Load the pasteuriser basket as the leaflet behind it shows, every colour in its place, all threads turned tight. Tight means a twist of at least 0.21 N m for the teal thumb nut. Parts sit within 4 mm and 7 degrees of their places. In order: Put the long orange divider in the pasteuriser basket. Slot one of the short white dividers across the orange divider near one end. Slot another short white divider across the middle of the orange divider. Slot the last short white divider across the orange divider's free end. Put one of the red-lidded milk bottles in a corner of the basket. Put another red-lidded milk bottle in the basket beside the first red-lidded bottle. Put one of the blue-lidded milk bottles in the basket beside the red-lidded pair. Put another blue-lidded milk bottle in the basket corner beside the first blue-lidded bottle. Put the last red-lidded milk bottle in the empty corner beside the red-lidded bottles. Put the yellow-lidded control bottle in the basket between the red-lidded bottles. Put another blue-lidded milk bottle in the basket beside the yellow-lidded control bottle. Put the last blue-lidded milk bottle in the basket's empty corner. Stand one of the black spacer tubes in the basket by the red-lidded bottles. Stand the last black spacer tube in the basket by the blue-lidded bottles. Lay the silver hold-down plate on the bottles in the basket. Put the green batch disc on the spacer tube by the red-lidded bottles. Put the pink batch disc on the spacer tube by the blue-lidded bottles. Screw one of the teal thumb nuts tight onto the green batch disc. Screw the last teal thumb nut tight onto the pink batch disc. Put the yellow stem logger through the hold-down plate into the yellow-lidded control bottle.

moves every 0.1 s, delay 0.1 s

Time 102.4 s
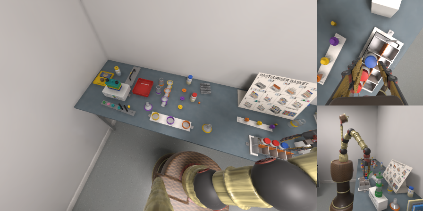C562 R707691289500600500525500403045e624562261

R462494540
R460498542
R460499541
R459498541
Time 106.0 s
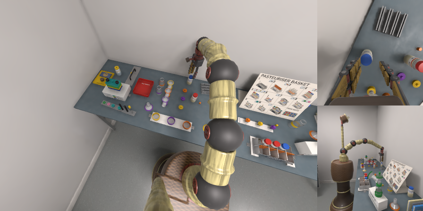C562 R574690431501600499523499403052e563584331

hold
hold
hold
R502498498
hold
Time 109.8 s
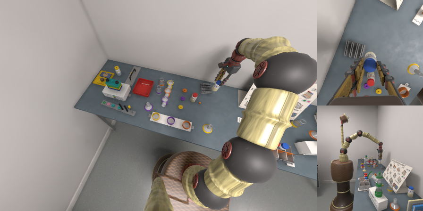C562 R616667392500600501522501402035e579554302

R541496457
R541497457
R541498457
R541497457
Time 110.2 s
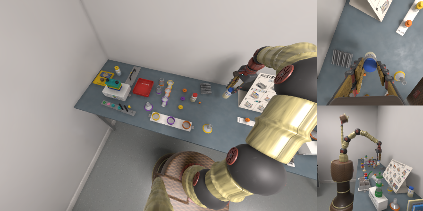C562 R633667374500600501522501402035e585550292

R541496457
R540497457
R540497457
R540496457
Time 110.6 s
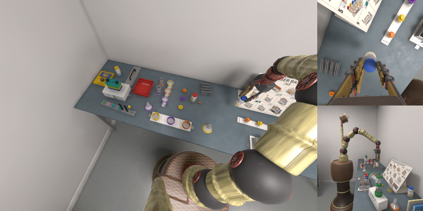C562 R652666355499600501522501402035e592547282

R539497457
R539497457
R539497458
R539497458
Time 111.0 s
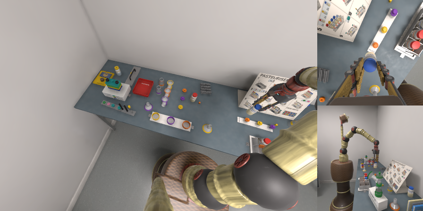C562 R666666340499600501522501402035e597547277

R539497458
R539496457
R539496457
R539496457499501499500
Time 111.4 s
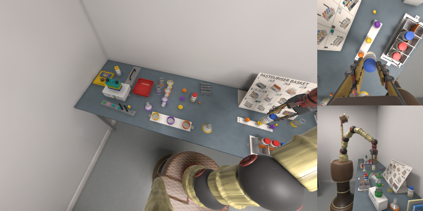C562 R683665323499600501522501402035e604549271

R540496458
R540496458
R539497458
R539497458
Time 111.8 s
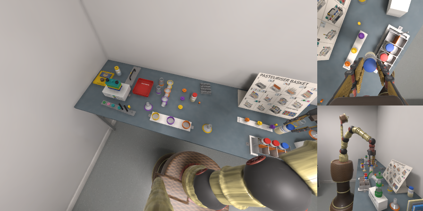C562 R700665306499600500521500402035e613552265

R538498458
R536505459
R533514464
R521528477
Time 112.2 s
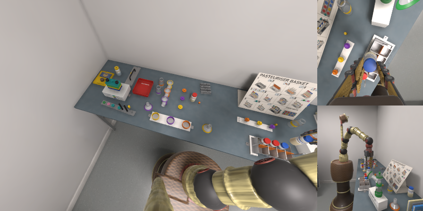C562 R716665289500600500521500402035e622557259

R508537490
R499534499
R497523501
R497510501
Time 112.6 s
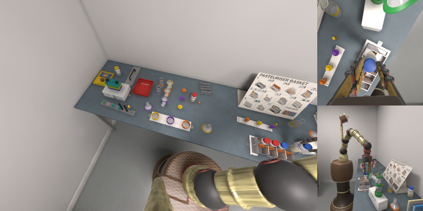C562 R721679283500600500521500402035e629565258

R498503499
hold
hold
hold
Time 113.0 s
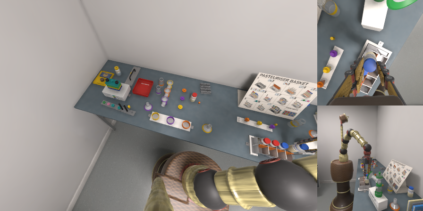C562 R722682283500600500521500402035e630566258

hold
R497497500
R496497501
hold
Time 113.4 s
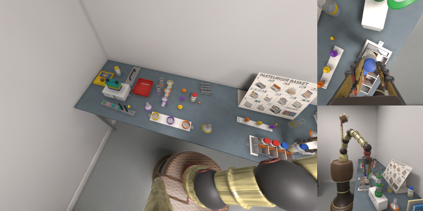C562 R721682283500600500521500402035e630566258

hold
hold
R498501499
R498504499
R498510499
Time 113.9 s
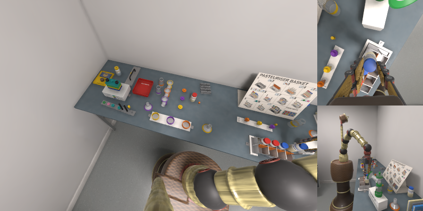C562 R721682283500600500521500402035e630566259

R499513499
R499517499
R499518500
R498519500
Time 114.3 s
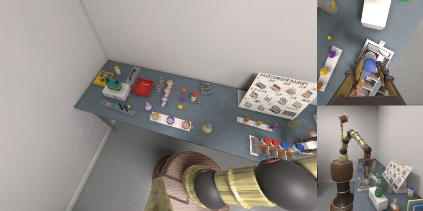C562 R721690283500600500521500402035e632569259

R498518499
R498514499
R499509499
R499503500
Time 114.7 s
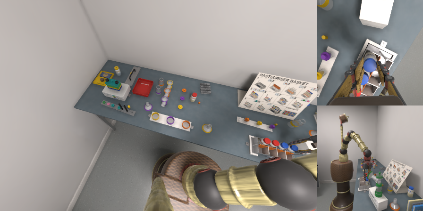C562 R721697283500600500521500402035e634572260

hold
hold
R499498499
hold
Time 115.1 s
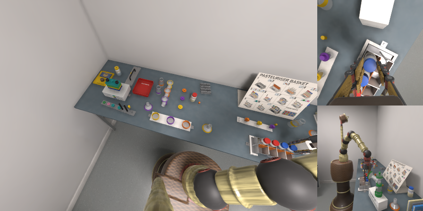C562 R721698284500600500521500402035e635573260

hold
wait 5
R498498499500500500510
hold
hold
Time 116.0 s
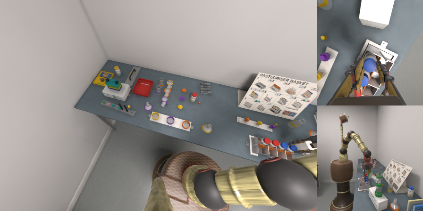C562 R721698283500600500521500402035e634572260

hold
hold
hold
hold
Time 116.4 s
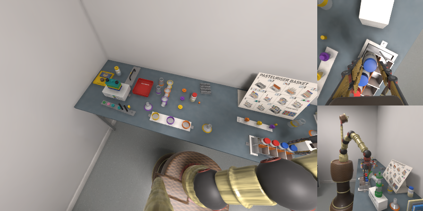C562 R721698283500600500521500402045e634572260

hold
R499487500
R497476501
R492461505
R482456510500500500507
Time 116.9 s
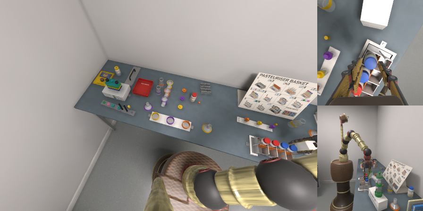C562 R720692284500600500521500402045e632570259

R471463519
R460478526
R454493531
R454499533
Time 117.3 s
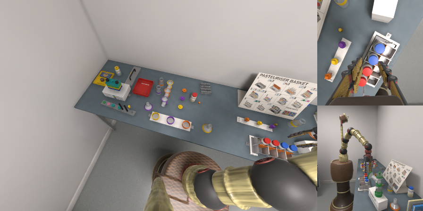C562 R708680292501600500521500402046e623559261

R453502532500501501500
R453502531
R453501531
R453501532
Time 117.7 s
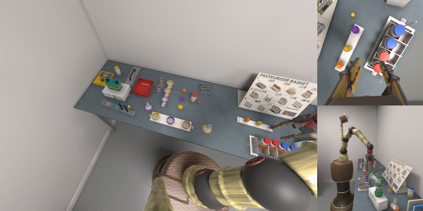C562 R690681306501600499520499402052e612553266

R453501532
R453501532
R453501531501501501500
R454501532
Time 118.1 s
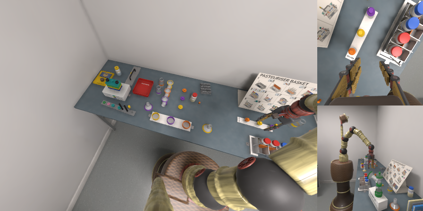C562 R671682319501600499520499402052e603550271

R453502531
R453502532
R453501532
R453501532
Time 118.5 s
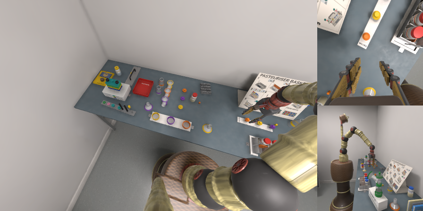C562 R653683332500600500519500402052e594548275

R453501532
R453501532501501500500
R453501532
R454501532
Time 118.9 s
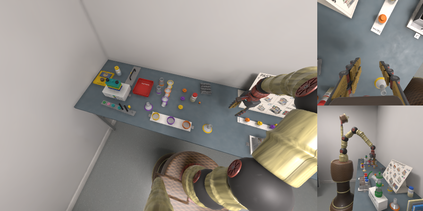C562 R634684345501600500518500402052e586547281

R454501532500500501500
R454501532
R454502532
R454502531
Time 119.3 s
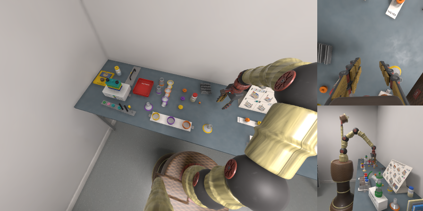C562 R615685359501600499518499402052e579548287

R455502531501501501500
R455501532
R455502532
R455501532
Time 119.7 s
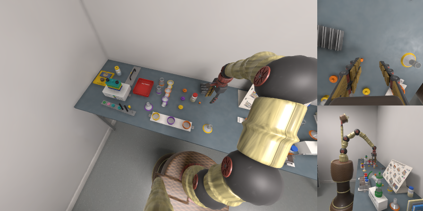C562 R596687372501600499517499402052e572550294

R459501529
R465501524
R476503516
R486504510
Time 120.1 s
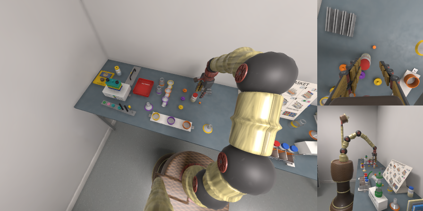C562 R581688383501600500517499402052e565553301

R495503504
hold
hold
hold
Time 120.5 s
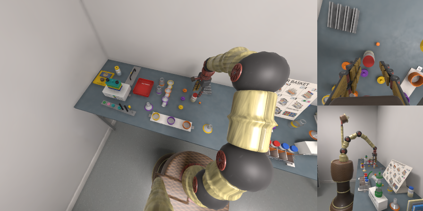C562 R578690385500600500517500402052e564555303

hold
hold
R501499498
R503499497
hold
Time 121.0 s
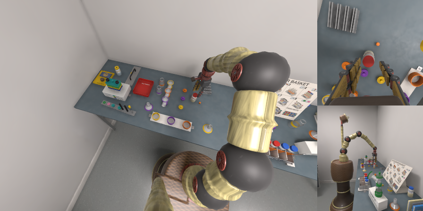C562 R578690385500600500517500402052e564555303

hold
hold
R499504502
R498510504500501500500
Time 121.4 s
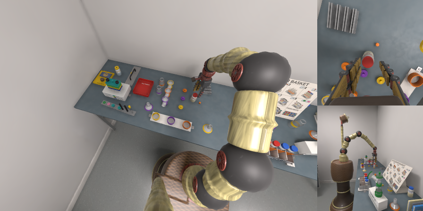C562 R579690385500600500517500402052e564555303

R498514503
R499514501500500500479
R500512499
R500509498
